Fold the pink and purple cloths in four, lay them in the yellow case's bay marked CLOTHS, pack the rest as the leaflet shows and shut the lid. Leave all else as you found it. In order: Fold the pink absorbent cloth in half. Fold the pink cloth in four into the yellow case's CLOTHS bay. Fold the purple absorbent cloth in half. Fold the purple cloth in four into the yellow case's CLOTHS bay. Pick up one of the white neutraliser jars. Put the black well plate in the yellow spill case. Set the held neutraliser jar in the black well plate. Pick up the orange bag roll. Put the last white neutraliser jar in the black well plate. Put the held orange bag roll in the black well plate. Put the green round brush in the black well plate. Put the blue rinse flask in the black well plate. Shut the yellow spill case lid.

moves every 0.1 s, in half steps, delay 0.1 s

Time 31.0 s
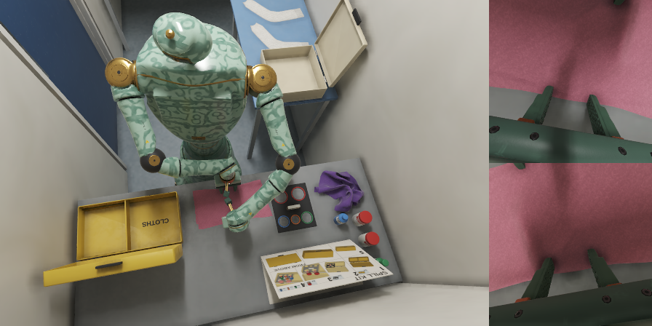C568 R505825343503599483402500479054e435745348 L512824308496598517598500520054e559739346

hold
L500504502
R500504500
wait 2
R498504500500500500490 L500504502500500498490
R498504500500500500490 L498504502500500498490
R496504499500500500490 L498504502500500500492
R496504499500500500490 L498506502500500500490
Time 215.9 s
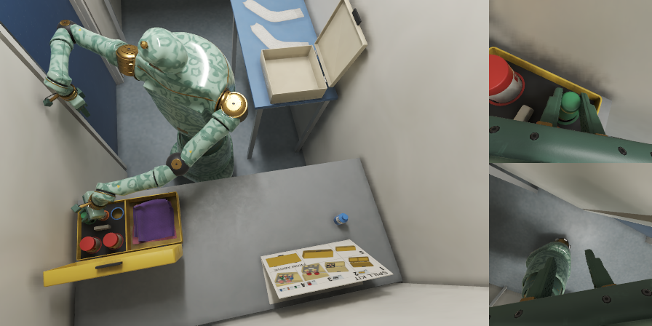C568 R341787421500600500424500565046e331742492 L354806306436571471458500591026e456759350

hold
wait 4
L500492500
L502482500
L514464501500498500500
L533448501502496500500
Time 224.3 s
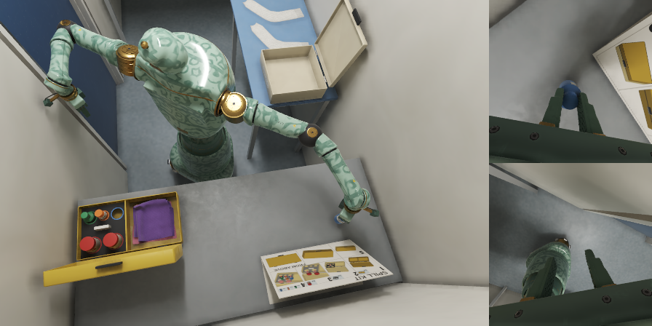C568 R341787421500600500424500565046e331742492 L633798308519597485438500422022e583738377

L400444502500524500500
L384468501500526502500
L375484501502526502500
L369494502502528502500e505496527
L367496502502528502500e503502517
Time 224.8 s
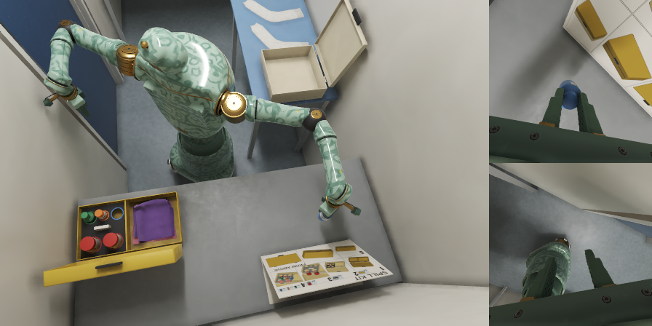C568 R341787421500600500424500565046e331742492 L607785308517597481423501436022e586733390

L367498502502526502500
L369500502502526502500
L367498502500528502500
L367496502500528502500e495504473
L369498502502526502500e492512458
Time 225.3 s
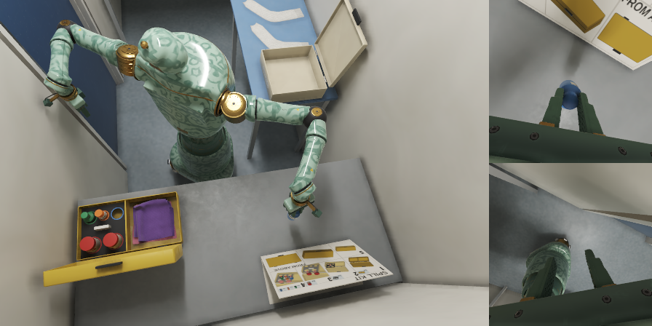C568 R341787421500600500424500565046e331742492 L572784308512597478410501457022e586732391

L369498500502526502500e488514447
L367498502502528502500
L369498502502528500500
L371498502500526500500
L369496502500526502500
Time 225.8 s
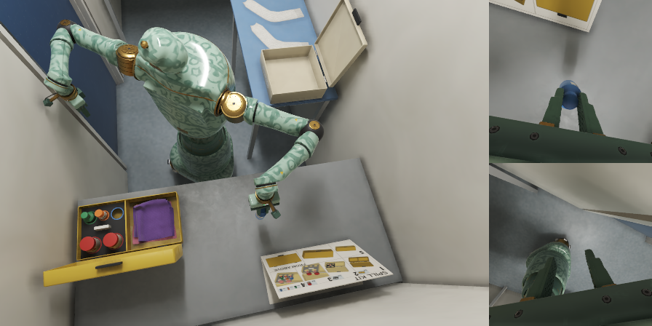C568 R341787421500600500424500565046e331742492 L536783309506597476402501480022e582735375

L369496502500528502500
L371496502500526500500
L373496503500526500500
L373496501500526502500e421520417
L371496502500526502500e410512420
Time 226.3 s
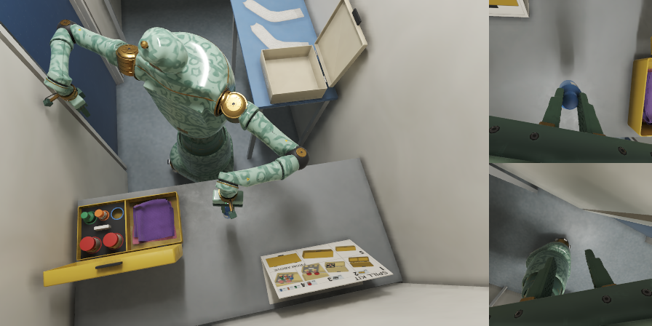C568 R341787421500600500424500565046e331742492 L501782309500597476400501505022e567743351

L371496502500526500500
L371496502500528500500
L371496502500528502500
L373496503500526502500
L373496503500526502500
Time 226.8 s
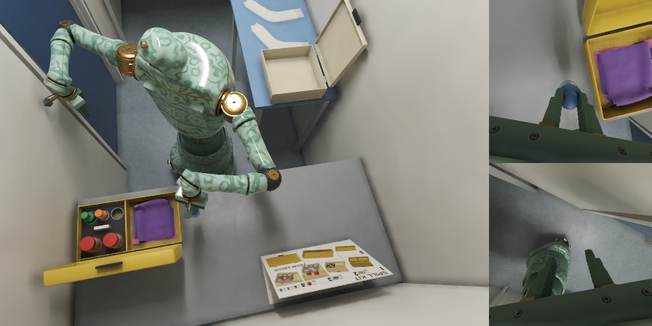C568 R341787421500600500424500565046e331742492 L466782310494597477404501530022e540746332

L373496503500526502500
L371496502500526502500e380514486
L371496502500526502500e378516496
L371496500498526502500e381512504
L373496501498526502500e383508515
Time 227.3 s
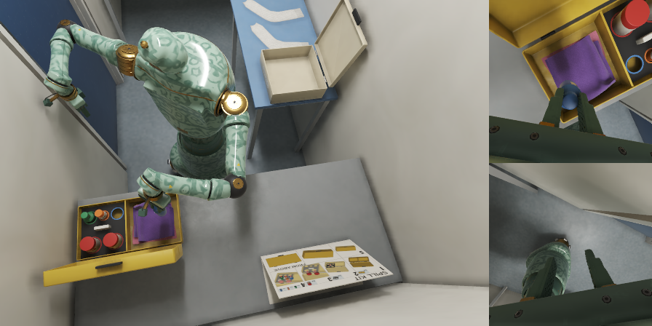C568 R341787421500600500424500565046e331742492 L431781311488597480414500552022e507748326

L373498503500526502500e380506527
L375504501500526502500
L382512500500526502500
L398524500498520502500
L418534500498514502500
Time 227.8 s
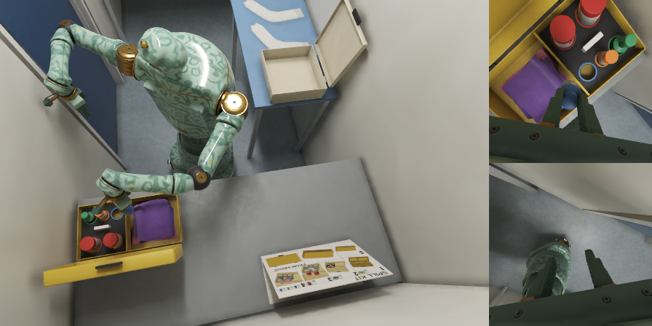C568 R341787421500600500424500565046e331742492 L397782312484597484430500571022e474749334

L449540498498508502500
L476538497
L493530494500502502500
L499518496
hold
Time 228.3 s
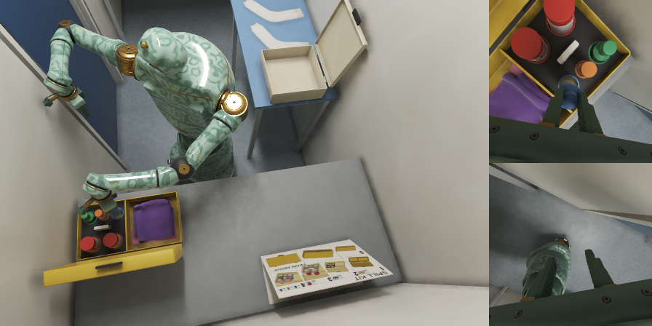C568 R341787421500600500424500565046e331742492 L384791312482597484435500576022e462751343

hold
hold
L502500500
L500504500
L500506500
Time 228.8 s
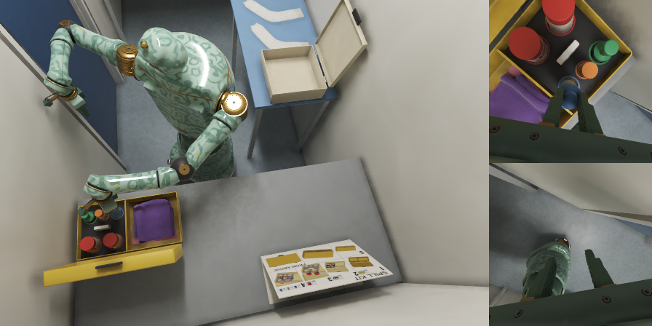C568 R341787421500600500424500565046e331742492 L384793312482597485435500576022e462751343

L500508500
L500508500
L500508500
L500508500
L500510502
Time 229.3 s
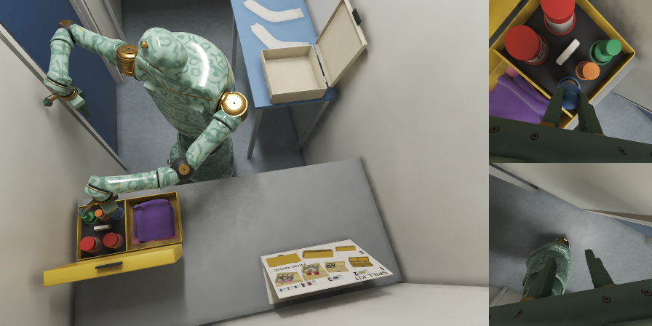C568 R341787421500600500424500565046e331742492 L383795312482597485435500576022e462752343

L500510502
L502510500
L502510500
L502510500
L500508500
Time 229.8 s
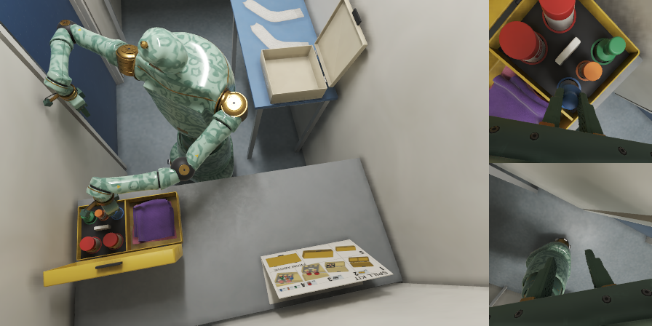C568 R341787421500600500424500565046e331742492 L383799312482597485435500576022e462754343

L500508500
L500510502
L502510500
L502510500
L502510500
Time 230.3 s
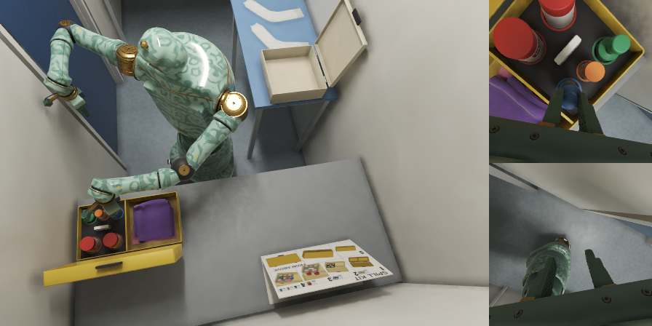C568 R341787421500600500424500565046e331742492 L383802312482597484435500576022e462756344

L500510502
L500510502
L502506500
hold
hold
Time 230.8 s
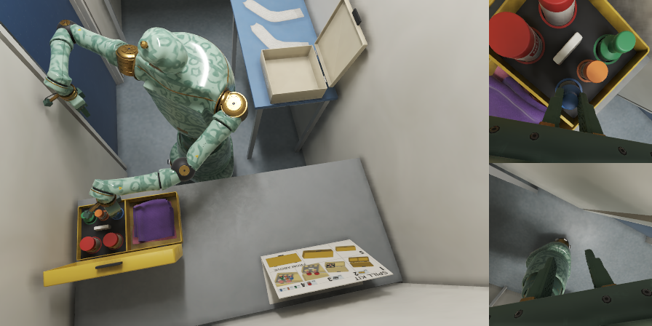C568 R341787421500600500424500565046e331742492 L383804312482597485435500576022e462757344

hold
L500500502500500500515
hold
hold
L500498500
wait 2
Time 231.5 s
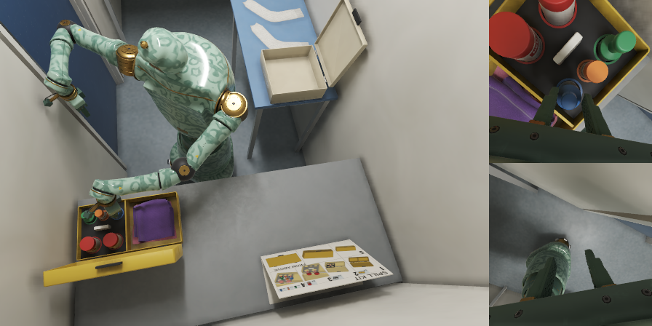C568 R341787421500600500424500565046e331742492 L383804312482597485435500576037e462757344

L502496500
L502488500
L502474498498500500500
L504448493494504501500
L508424483491510502503
L515402468483518505500
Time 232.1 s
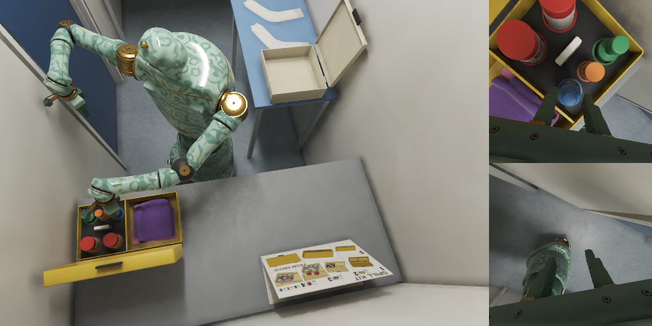C568 R341787421500600500424500565046e331742492 L383801312482597484435501576037e462755343

L524392454476526505500
L530392441473530505500
L533396429469530502504
L536400424467530501500
L539406418467528501500
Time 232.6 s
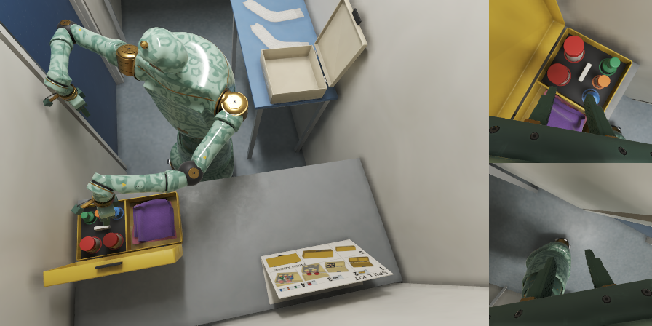C568 R341787421500600500424500565046e331742492 L390771298472590467455518588044e471745336

L544414413467528499500
L545420409466526497500
L542434415470522498500
L539446420474520497500
L532462435480514498500
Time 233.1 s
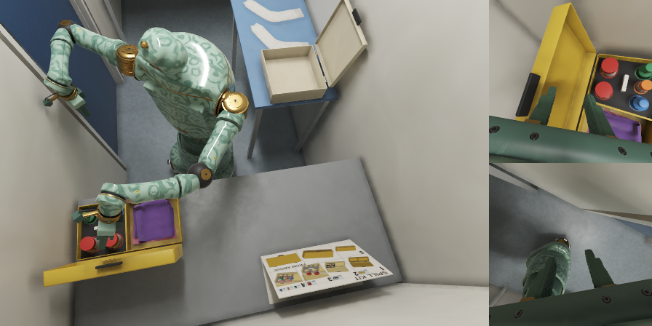C568 R341787421500600500424500565046e331742492 L401749274462578450478544587044e481736331

L522478453488506500500
L514488470
L509492486498500500500
L503498495
hold
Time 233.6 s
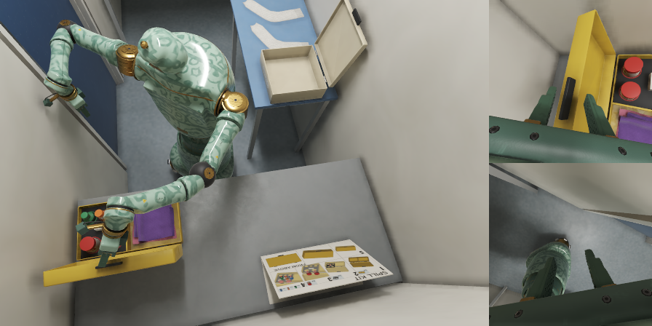C568 R341787421500600500424500565046e331742492 L406743262459573446484553583044e482733331

L500500502
hold
L502500500
L501508496
L500518490
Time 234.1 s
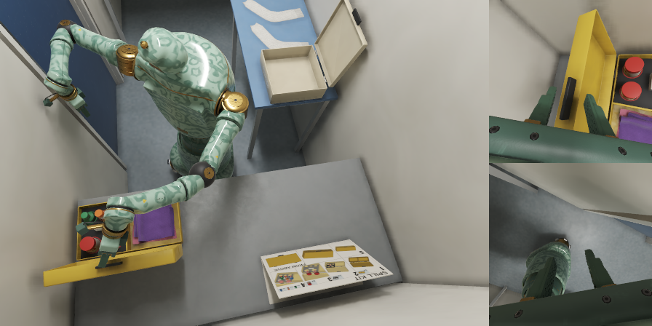C568 R341787421500600500424500565046e331742492 L406743262460573445484553583044e482733331

L499530485
L497536483500502500500
L497536493
L496530507
L494514529e520516492
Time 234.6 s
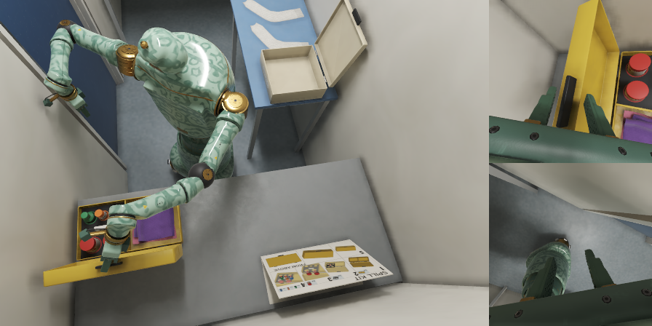C568 R341787421500600500424500565046e331742492 L406751259459574446485553584044e482737331

L491502553
L486500577
L481502592502500500494
L479506602
L479514604502500498486
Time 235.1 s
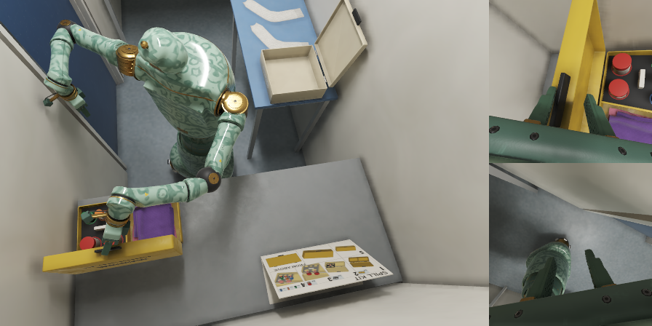C568 R341787421500600500424500565046e331742492 L403752274459573445484554583040e487741329

L478520606500500498500
L479528602496500499497
L482538596490502498500
L483548593480502496500
L485558585473500494500
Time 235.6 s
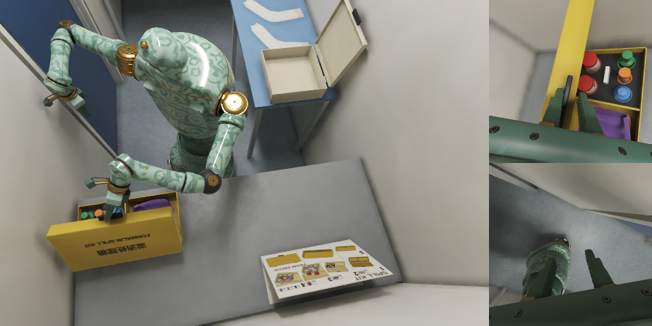C568 R341787421500600500424500565046e331742492 L398759301460571442485557581023e487747329

L484564576467500493500
L486570569465500493500
L490572559465500493503
L492572549467500493500e469542524
L493570544469500494500e470540525
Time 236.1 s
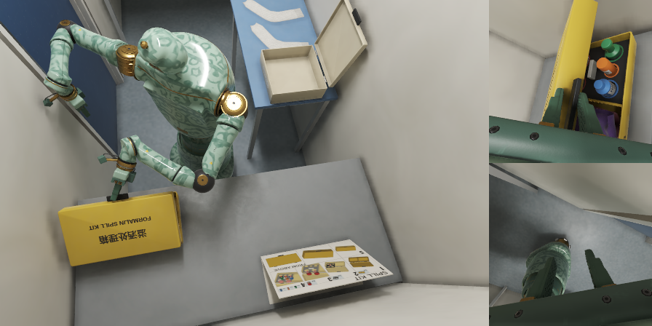C568 R341787421500600500424500565046e331742492 L394776321464553423488579560026e480758333

L493562533475500495500
L495556525478500496500
L498544518482502496500
L500536512486502497500
L500530508488500498500
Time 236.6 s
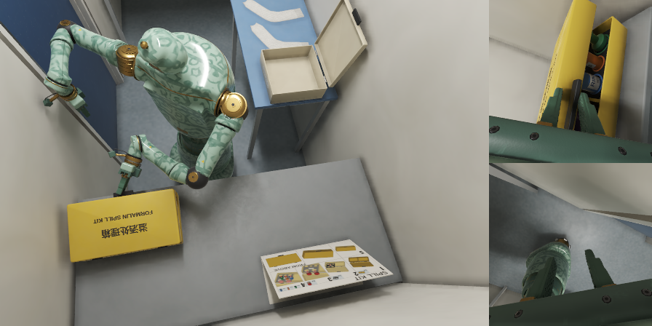C568 R341787421500600500424500565046e331742492 L392793329465535413492592539026e474768340

L500526508490500498500
L501522506492500498500
L501516504494500499500e493502507
L501514504494500499500
L500510502
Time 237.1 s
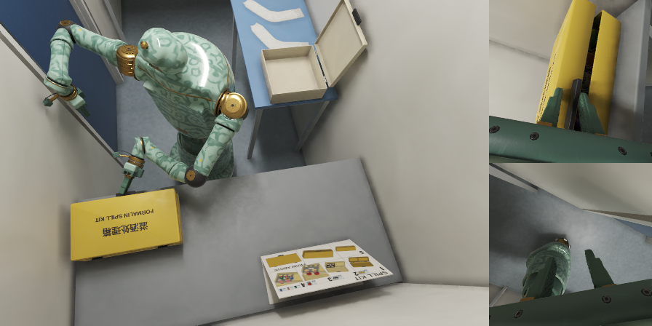C568 R341787421500600500424500565046e331742492 L392800331466527410494595531026e472772343

L500510502496500499500
L500508502
L500506502498500500500
L502504502498500500500
L502504500498500500500
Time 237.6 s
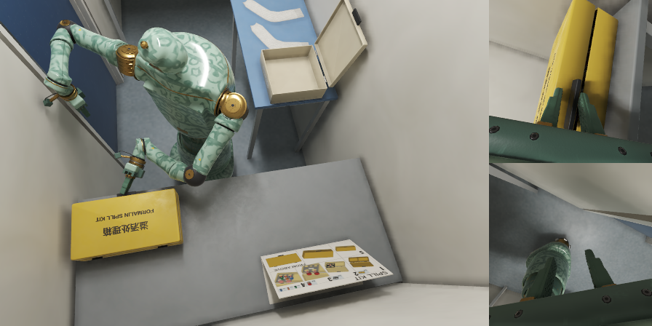C568 R341787421500600500424500565046e331742492 L392802331466525409494596528026e471773344

L502506500498500500500
L500506500496500499500
L500504502
L500504502498500500500
L502506502498500500500
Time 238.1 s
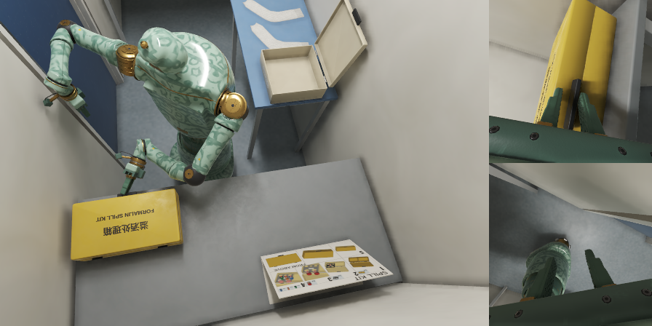C568 R341787421500600500424500565046e331742492 L392804331466523409495596526026e471774345

L502506500498500500500
L500504500498500500500
L500506502498500500500
L502506502498500500500
L502504502498500500500
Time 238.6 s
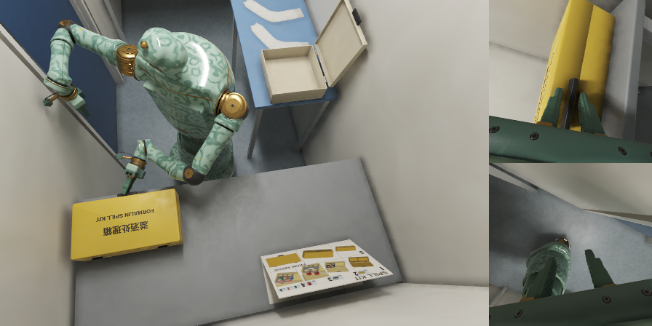C568 R341787421500600500424500565046e331742492 L392806331466521408495597524026e470775345

L499502504498500500503
L498500512
L498496522498500500510
L494490540
L489486555500500500504e482520527
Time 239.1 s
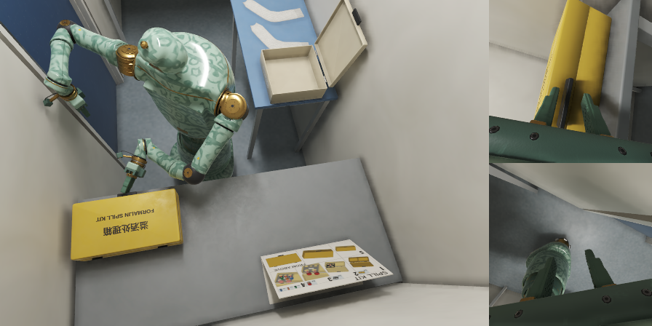C568 R341787421500600500424500565046e331742492 L392806334466520408496597522036e470776347

L487484563e479522534
L489484563e480526537
L492488549
L494492531
L497496516
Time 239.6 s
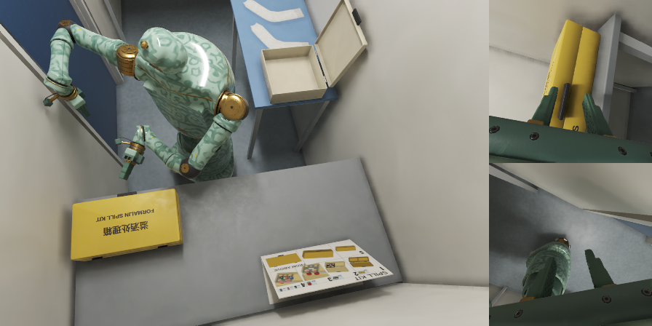C568 R341787421500600500424500565046e331742492 L389803348466520408496597523040e465783356

L501498504
hold
hold
hold
hold
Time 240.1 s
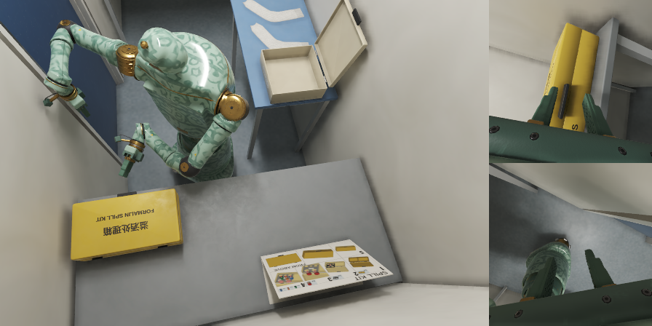C568 R341787421500600500424500565046e331742492 L388802351466520408496597523040e464784357

hold
hold
hold
hold
hold
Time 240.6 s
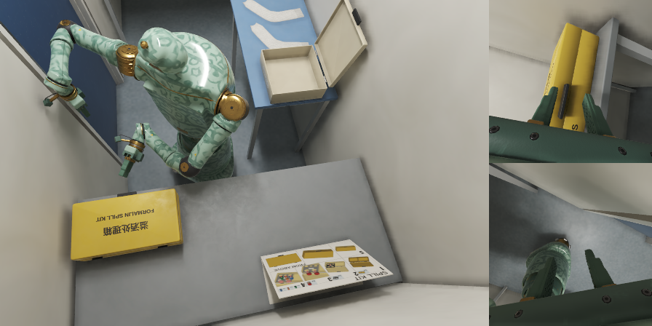C568 R341787421500600500424500565046e331742492 L388802351466520408496597522040e464784357

done
